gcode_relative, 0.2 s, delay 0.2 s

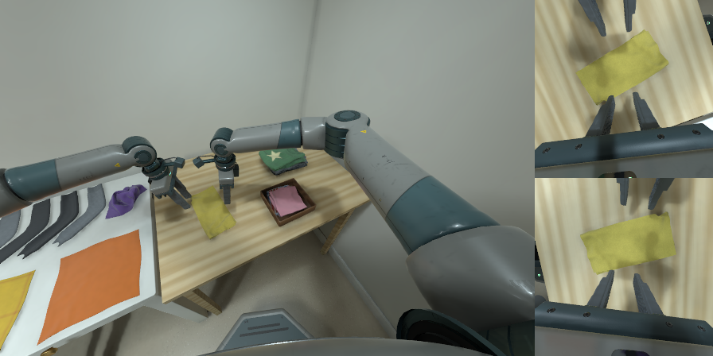R 590 105 88, -2 13 -99, 100 10 -1, 42. L 579 258 95, 3 -18 -98, -100 -10 -2, 40. Base. Camera 136 -7 664, 68 -8 -73, -11 -99 0

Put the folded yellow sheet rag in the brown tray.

T1 G91 G1 X4.3 Y5.8 Z-4.6 A0.6 B0.1 C4.7 S42.0
T2 G91 G1 X-3.8 Y-7.5 Z-10.0 A-1.0 B-0.2 C4.9 S39.9
